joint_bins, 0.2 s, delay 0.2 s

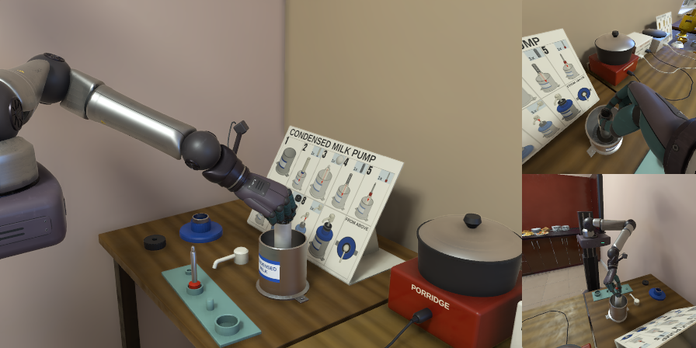R joints -59 91 -67 108 138 28 -2, 612 2 177, 52 24 -82, 42 -91 0, 10, tips 15 28 124, 15 62 126, 6 45 63, -10 43 56, -22 42 51. Torso joints 855. Base. Camera -54 -857 644, 55 77 -33, 81 -58 0

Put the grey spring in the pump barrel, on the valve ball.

128 128 128 128 128 128 128 43 128 123 128 128 133 129 128 128 128 128 128 128 128 128 128 128 128 128 128
